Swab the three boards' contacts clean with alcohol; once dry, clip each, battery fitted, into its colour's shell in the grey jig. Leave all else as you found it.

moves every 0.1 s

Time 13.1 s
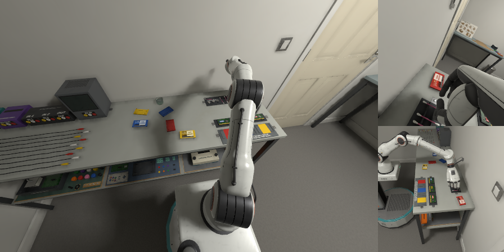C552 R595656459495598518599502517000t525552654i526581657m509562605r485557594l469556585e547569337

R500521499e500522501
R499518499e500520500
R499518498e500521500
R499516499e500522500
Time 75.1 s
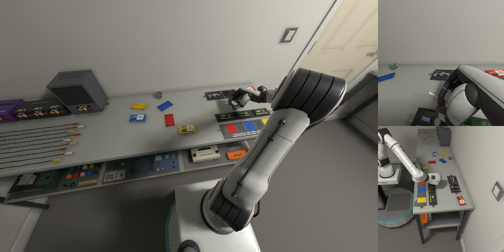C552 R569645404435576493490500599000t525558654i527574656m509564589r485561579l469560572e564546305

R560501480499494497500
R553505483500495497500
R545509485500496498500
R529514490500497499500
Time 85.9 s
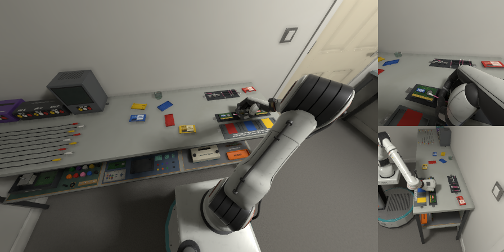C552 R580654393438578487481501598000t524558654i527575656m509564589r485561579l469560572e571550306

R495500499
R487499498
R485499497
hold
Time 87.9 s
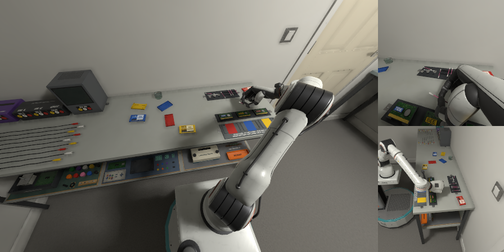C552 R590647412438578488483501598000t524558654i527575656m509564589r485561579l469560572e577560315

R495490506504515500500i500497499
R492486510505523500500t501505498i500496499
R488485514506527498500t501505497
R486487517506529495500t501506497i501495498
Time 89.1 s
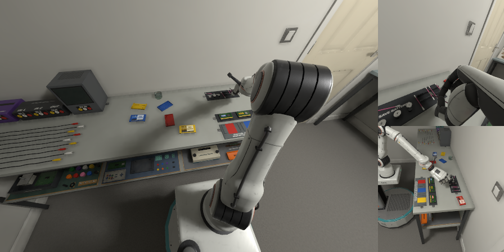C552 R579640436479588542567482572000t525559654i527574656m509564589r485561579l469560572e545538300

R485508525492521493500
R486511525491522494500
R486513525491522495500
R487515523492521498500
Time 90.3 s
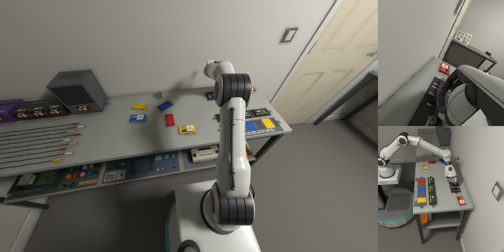C552 R570653456507597521598489519000t524559654i527574656m509564589r485561579l469560572e534562333

Rt501504497i500497499
hold
hold
Rt501505497
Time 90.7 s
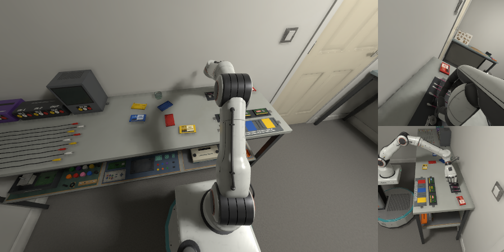C552 R570653456507597521598488519000t524558654i527574656m509564589r485561579l469560572e534562333

R501499499
hold
hold
hold
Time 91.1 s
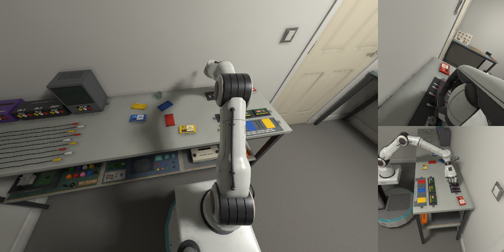C552 R570653456507597521597488519000t524558654i527574656m509564589r485561579l469560572e534562333

R500503499498501500500
R500506499496501500500
R500507499
R500505499499500500500
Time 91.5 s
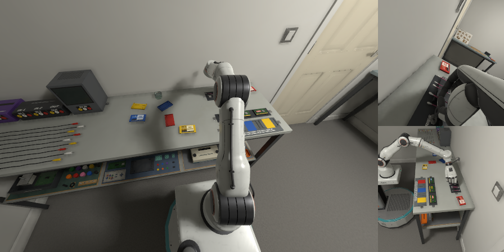C552 R571656455508598518598489518000t524558654i527574656m509564589r485561579l469560572e534564335

R500503499
R500502500
hold
hold
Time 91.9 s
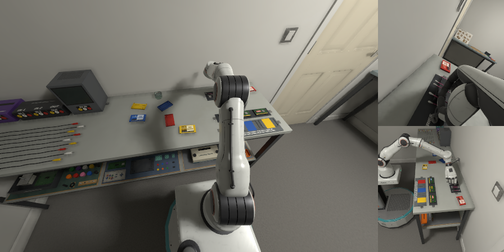C552 R571657456508598517598489519000t524558654i527574656m509564589r485561579l469560572e534565335

hold
Rt500503498i500499499
R500498499t500500501i500499500
R500496499t500499500i500501500
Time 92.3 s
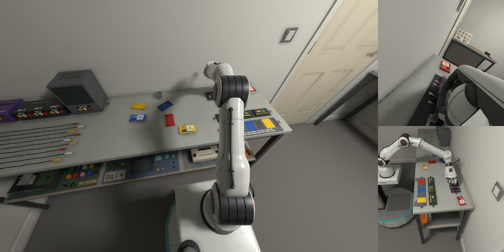C552 R571657456508598517598489519000t524558654i527574656m509564589r485561579l469560572e534565335

R500493499t500498500i500502500
R500490499t500497500i500503500
R502488499t500495500i499506500m500498504r500498503l501498503
R510491501501501501500m500499505r500499505l500498504
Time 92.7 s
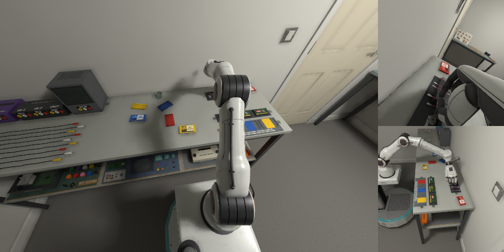C552 R571654455508598517598489519000t524555655i526578656m509564590r486560580l469559573e534564334

R519496502502502502500m500498506r501496507l501497508
R523501503502502503500m500499510r500498509l500499505
R519502502501502503500l501500504
R511501501m499500507r500501505l501500502
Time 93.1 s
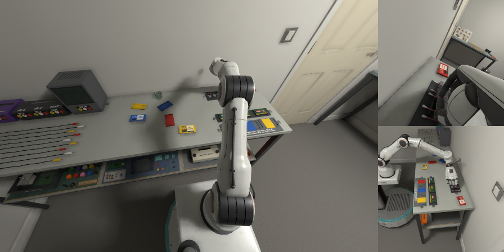C552 R578653457505598519598492516000t524552654i526581656m509561599r486557589l469557580e538565335

Rr500500503l501500502
R500499499501500500500m500500503l500500502
Rr500500502l500500502
Rr500500501
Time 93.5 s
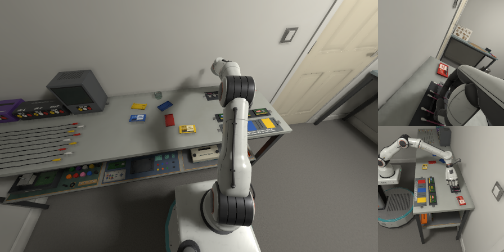C552 R580654457504598520599493515000t524552654i526582656m509561605r486557593l469557583e538565335

R500500499l501499501
R501505499l501499501
R502509500
R501509500
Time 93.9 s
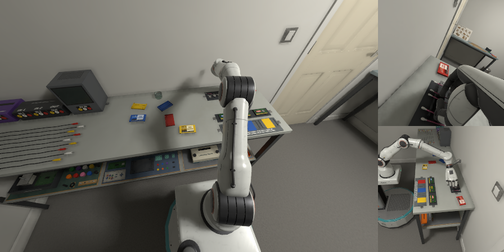C552 R580656457504598519599493515000t524552654i526582656m509561605r486557594l470556584e539566336

R500504500
R500502499
Ri500500501
hold
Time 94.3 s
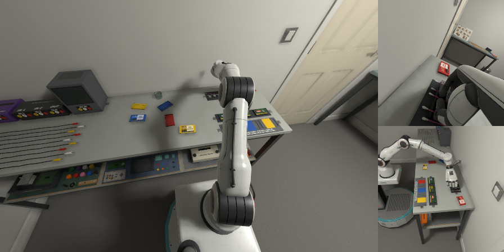C552 R580657458504598520599493515000t524552654i526580656m509561605r486557594l470556584e539567336

R500501499
hold
hold
Ri499502502
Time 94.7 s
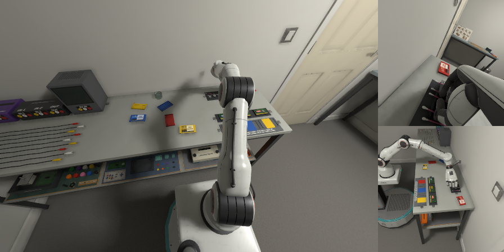C552 R580657458504598520599493515000t524552654i526580656m509561605r486557594l470556584e539567336

Rt500505500i500496501
hold
Ri500496500
Rt500504500i500497500
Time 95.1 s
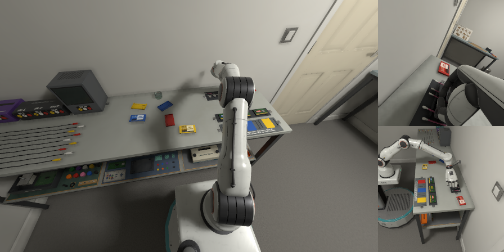C552 R580657458504598520599493515000t524557655i526576656m509561605r486557594l470556584e539567336

Rt501502499i501498499m499501500r500500499
Rt501506497i501494497m500500496r500500496l500501497
Rt501502499i501497499m500500495l501501496
Rt500502499i500497499m500500495r500500496
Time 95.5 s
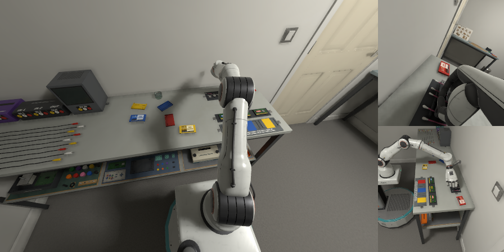C552 R580658458504598520599493515000t524558654i527575656m509562601r486557591l470556582e539567336

Rm500500496r500501496l500501497
Rl500500498
Rm500500499
R500499499
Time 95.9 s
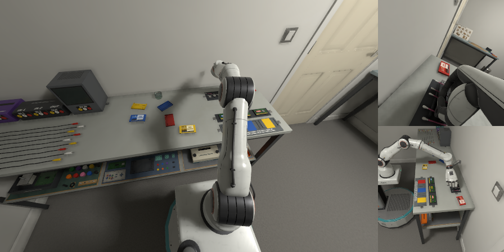C552 R580658458504598520599493515000t524558654i527574656m509562598r486558587l470557579e539567336

R500497499
R500493499
R499487499m500500501
R495483499m500501500
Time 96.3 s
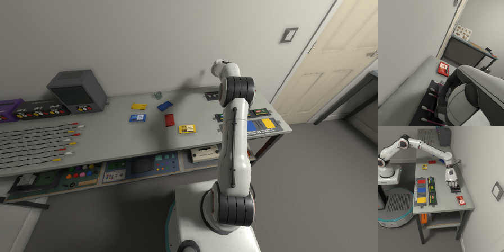C552 R580656457504598520599493515000t524558654i527574656m509562598r486558587l470557579e539566336

R488483498502499500500m500501498r499501499l500500499
R480487498503499501500r499501498l500501498
R473490497504499501500m500500498r500501497
R467493497504498502500m500500498r500501498
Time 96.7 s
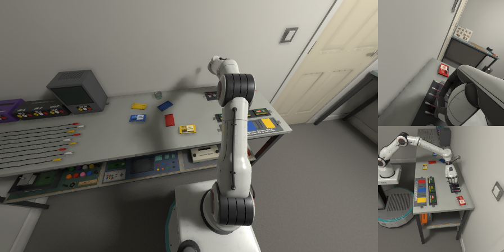C552 R574650457503597523599493516000t524558654i527574656m509563596r486558586l469557577e535561332

R462495497505498502500
R457496497506498502500
R453497497506497503500
R448497496507497504500
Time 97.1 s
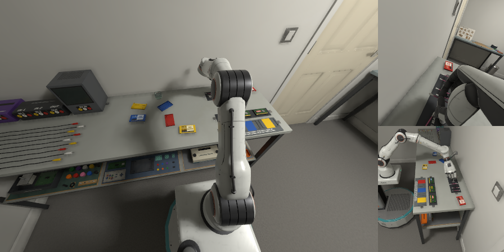C552 R553648457499595532598495519000t524558654i527574656m509563595r486559584l469558577e529556327

R445497496508497503500l501500499
R441497496508497503500
R439498495508497504500
R438497496508497504500
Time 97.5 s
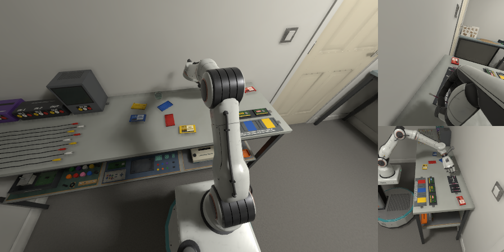C552 R531647456494591542597496522000t524558654i527574656m509563595r486559584l469558576e521553322

R439498496508496504500l501500501
R438498496509496504500m500500501r500500501
R440498496509497504500
R438498496509497504500
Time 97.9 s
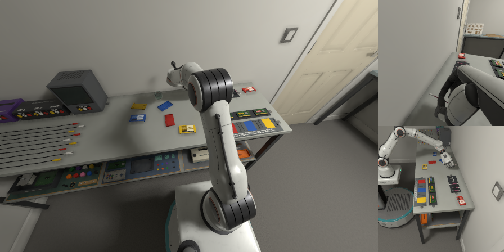C552 R501646455486583554596499527000t524558654i527574656m510563595r486559585l470558577e513553319

R440498496508496504500
R440498496508496504500r500500499
R440497496509497504500m500500499
R438498496509496504500l500500499
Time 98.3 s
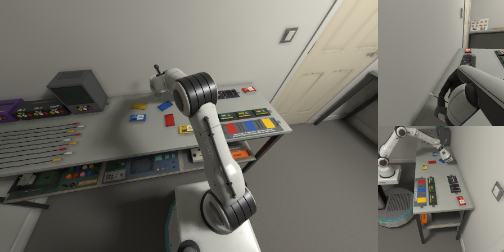C552 R473645454479574563595500531000t524558654i527574656m510563595r486559585l470558577e503556318

R441498497508496503500
R444498497508497503500m499500501
R450498497508497504500l501500501
R460498498507497503500r500500501
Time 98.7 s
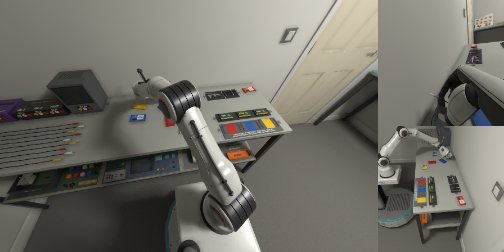C552 R448644453473566571594500535000t524558654i527574656m509563595r486559584l469558576e493562318

R473498498504498502500
R484499498502498502500m500500501l500499501
R494498499
hold
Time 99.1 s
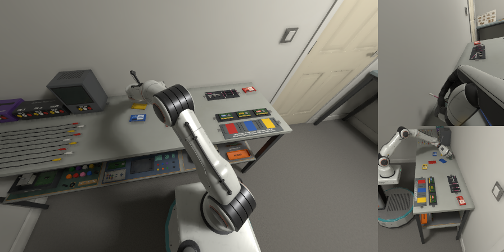C552 R439644453471562573593500537000t524558654i527574656m509562596r486559585l469557578e489565318

Rm500500499l501501499
Rr499500499
hold
hold
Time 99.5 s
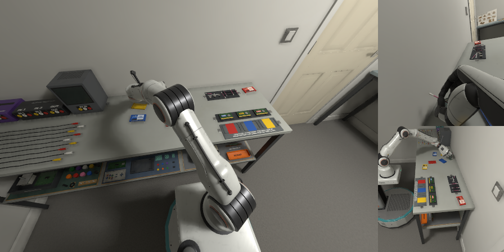C552 R440644453470562573593501538000t524558654i527574656m509562595r486559585l470558577e489565318

R502498500
hold
hold
hold
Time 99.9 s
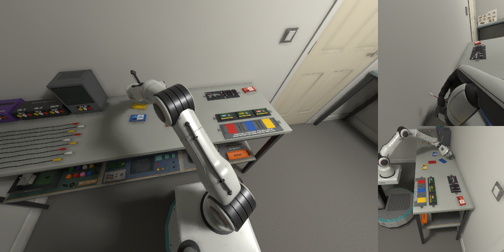C552 R440643453470562572593501538000t524558654i527574656m509562595r486559585l469558577e490564318

R501507500
R501515501
R501518500m500500499r500501499
R501514499501500500500
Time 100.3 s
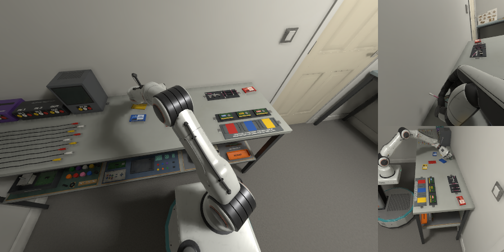C552 R440649453470562572593501538000t524558654i527574656m509562595r486559584l469558577e489567320

R501508499
R501504499
hold
R501497499
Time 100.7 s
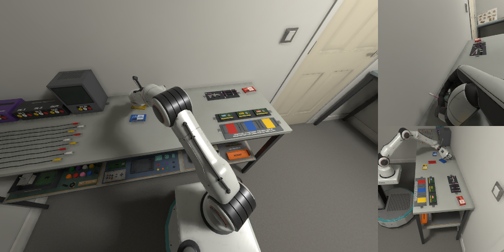C552 R440652453470562573593500538000t524558654i527574656m509562594r486559584l470558576e488568320

R500489499
R501481499
R501477499
R504477499
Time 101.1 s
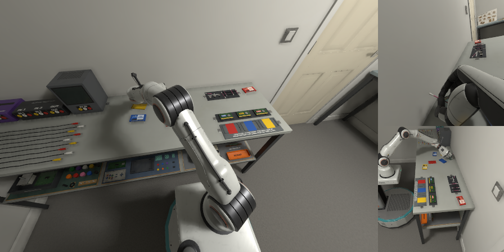C552 R440645453470562573593500538000t524558654i527574656m509562594r486559584l470558576e489565319

R515483497499497499500
R530490493498494499500
R547494489495491499500
R558494485491489499500m500500501r500500501
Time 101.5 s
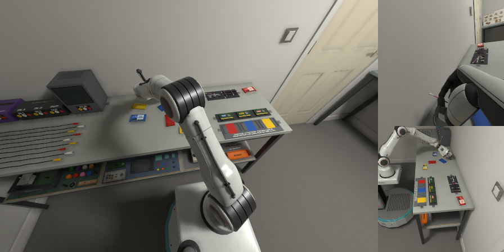C552 R451641450466565568589500545000t524558654i527574656m509562594r486559584l470558576e499555314

R562492485488488499500m500500502r500499501l501499501
R562491485486488499500r500499502
R553492488486489499500m500500502l500499502
R542493491488491500500m500500502r500500502
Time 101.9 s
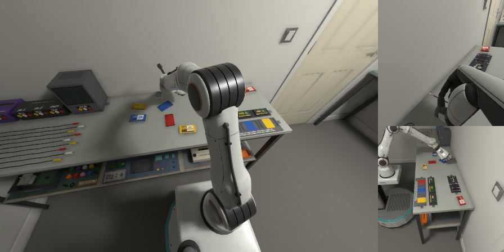C552 R475639443456576548580509559000t524558654i527574656m509562596r486558586l470557578e516543306

R538494492489492500500m500500502
R536495491490493500500
R538495491491492500500
R538496491492492500500t501504498i501496498r500500499
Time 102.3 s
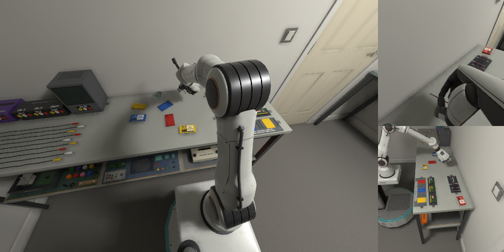C552 R489637440452581534574517565000t524558654i527574656m509562597r486558587l469557579e524539302

R540496491492492501500
R543497489493491502500t501505498i501495498m500500498r500500498l501501498
R545497489495490502500t501506497i501495497m500501497r500501498
R549499487497490502500i501494497r500501498l501501498
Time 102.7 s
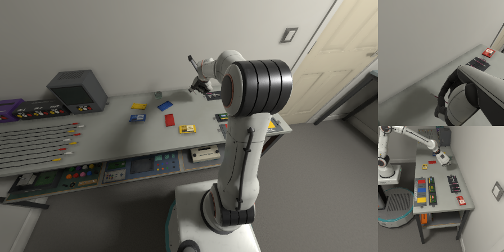C552 R509636434446583517564526572000t524558654i527574656m509562596r486559585l470557577e532538300

R550501486499490502500t501507496m500500498r499501498
R552502486500489503500t501508496i501493496m500500498l500500498
R553502486501489503500
R554502485503489502500t501509495i501492495m500501498r500501498l500501498
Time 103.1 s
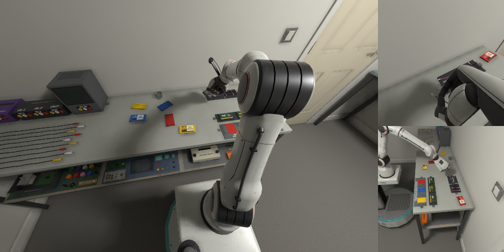C552 R528637429442581509553529579000t524558654i527574656m509563593r486559583l469558576e540538299

R555503484504488502500
R556504484505488502500t502510495i502491495m500500498r500501498
R559505483507487502500
R561506482508487502500m500500498r500501498l500500499
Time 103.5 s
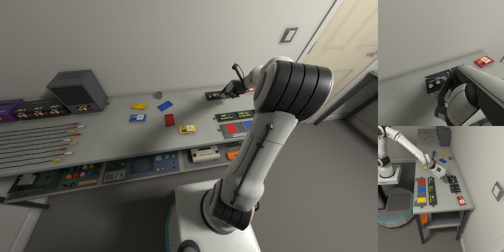C552 R552639422438578504537526589000t524558654i527574656m509563591r486560582l469559574e550540301

R561507483508487502500
R561506483508487501500
R561506482508487501500
R561506482508487500500
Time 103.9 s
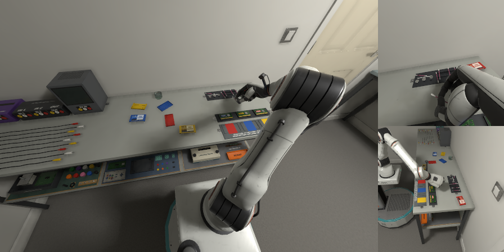C552 R581641414435576500517514598000t525558654i527574656m509564590r486561580l468559573e564547306

R561506482507487500500
R560505483506487500500
R560505483505487499500
R558505484504487499500
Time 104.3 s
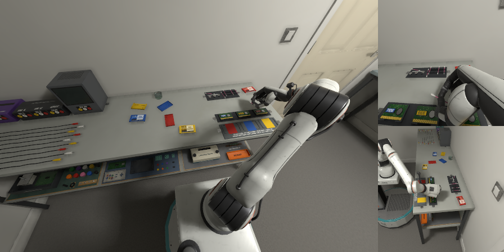C552 R604644408436576496500504600000t525558654i527574656m509564590r486561580l468559573e582561311

R551508486502489499500
R541512488501491499500
R526514492500494499500
R510515497499497499500
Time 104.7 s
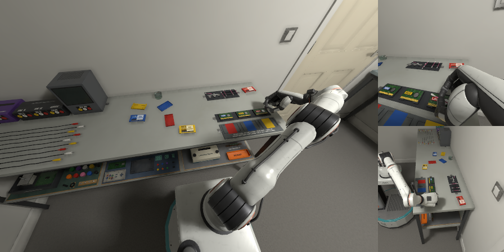C552 R626649401438578489484501599000t525558654i527574656m509564590r486561580l468559573e596579314

R501510500
Rm500501499r500500499l501501499
R499499499t501506497i501494497
Rt500504498i500496498
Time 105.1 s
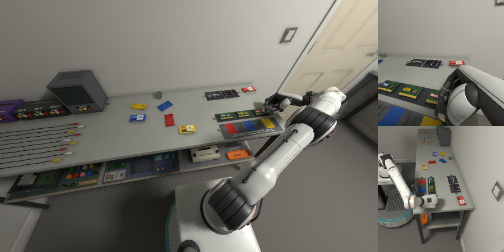C552 R627651401438578488483502599000t525558654i527574656m509564589r486561580l469560572e597581315

hold
R496500500
R494502499501499499500t501504498
R494504499
